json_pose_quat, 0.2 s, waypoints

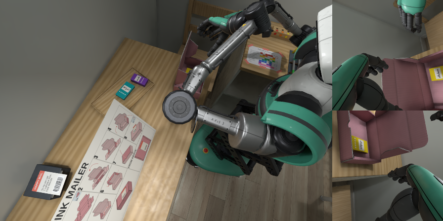R 460 -207 969, 42 -15 -89, 39 92 3, 96, tips 15 -13 123, 21 105 124, 4 107 125, -13 107 121, -28 104 103. L 431 17 1091, 28 33 -90, -75 66 0, 88, tips 15 5 124, 21 -99 126, 4 -99 125, -13 -99 122, -28 -98 105. Base. Camera 238 504 1570, 23 -29 -93, -75 -66 2
{"right": {"position": [0.460, -0.207, 0.969], "rotation": [0.227, 0.195, 0.954, -0.031], "gripper": 0.096, "thumb": [0.015, -0.013, 0.123], "index": [0.021, 0.105, 0.124], "middle": [0.004, 0.107, 0.125], "ring": [-0.013, 0.107, 0.121], "little": [-0.028, 0.104, 0.103]}, "left": {"position": [0.431, 0.017, 1.091], "rotation": [0.203, -0.403, 0.887, 0.093], "gripper": 0.088, "thumb": [0.015, 0.005, 0.124], "index": [0.021, -0.099, 0.126], "middle": [0.004, -0.099, 0.125], "ring": [-0.013, -0.099, 0.122], "little": [-0.028, -0.098, 0.105]}, "base": [0.000, 0.000, 0.000]}

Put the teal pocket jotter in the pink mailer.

{"right": {"rotation": [0.227, 0.195, 0.954, -0.032], "thumb": [0.016, -0.012, 0.123], "index": [0.021, 0.105, 0.125], "little": [-0.028, 0.105, 0.102]}, "left": {"position": [0.469, 0.064, 1.096], "rotation": [0.164, -0.492, 0.852, 0.071], "gripper": 0.089, "middle": [0.004, -0.098, 0.125], "little": [-0.028, -0.097, 0.106]}}
